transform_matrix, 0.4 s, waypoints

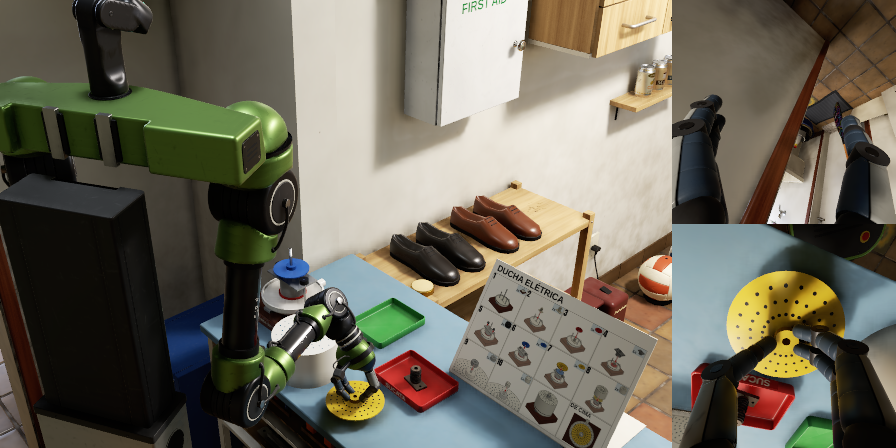R 310 -325 906, 0 0 -100, 11 99 0, 17, tips 0 -17 145, 12 18 146, -12 17 147. L 532 686 1112, 33 34 -88, -94 6 -33, 126, tips 0 75 145, 12 -74 147, -12 -74 147. Base. Camera -994 -765 2129, 82 30 -49, 34 -94 -2
right matrix: -0.994 0.111 0.002 0.310 0.111 0.994 0.001 -0.325 -0.002 0.001 -1.000 0.906; gripper: 0.017; thumb: 0.000 -0.017 0.145; index: 0.012 0.018 0.146; middle: -0.012 0.017 0.147
left matrix: 0.060 -0.941 0.334 0.532 -0.937 0.062 0.343 0.686 -0.344 -0.333 -0.878 1.112; gripper: 0.126; thumb: 0.000 0.075 0.145; index: 0.012 -0.074 0.147; middle: -0.012 -0.074 0.147
base: 0.000 0.000 0.000

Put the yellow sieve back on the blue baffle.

right matrix: -0.997 -0.061 0.043 0.314 -0.062 0.998 -0.021 -0.323 -0.042 -0.024 -0.999 1.055; gripper: 0.003; thumb: 0.000 -0.006 0.140; index: 0.012 0.008 0.143; middle: -0.012 0.007 0.143
left matrix: 0.060 -0.941 0.334 0.532 -0.937 0.063 0.344 0.686 -0.345 -0.333 -0.878 1.112
